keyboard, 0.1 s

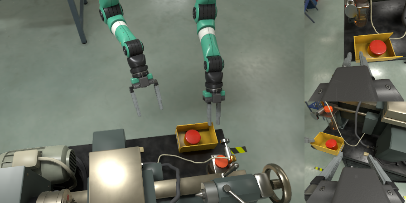R 0 833 447, 26 65 -71, -94 0 -34, 80. L 267 910 431, 9 75 -66, -99 0 -13, 24. Base. Camera 1816, 1 86 50, 100 -1 0

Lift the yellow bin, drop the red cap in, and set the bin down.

L> a1 r7 w10 k1 z40
